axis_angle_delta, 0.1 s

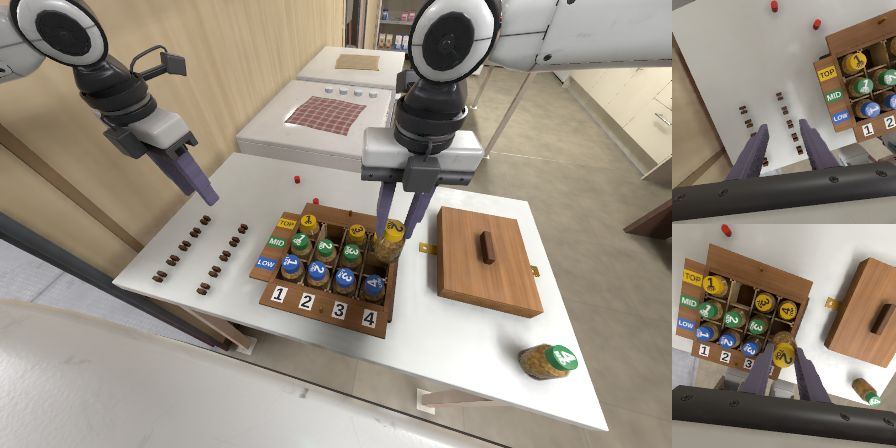R 398 -13 194, -1 -1 -100, 18 -98 1, 34. L 395 363 188, 11 -2 -99, -21 -98 0, 51. Base. Head 15 51. Camera 143 20 501, 61 16 -78, 26 -97 0

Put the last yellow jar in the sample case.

right position: 2.3 4.7 0.8; rotation: 0.70 -0.72 -0.02 0.5; gripper: 3.0
left position: 0.0 0.0 0.0; rotation: -0.97 0.20 -0.13 0.1
base: 0.0 0.0 0.0
head: -0.1 0.0
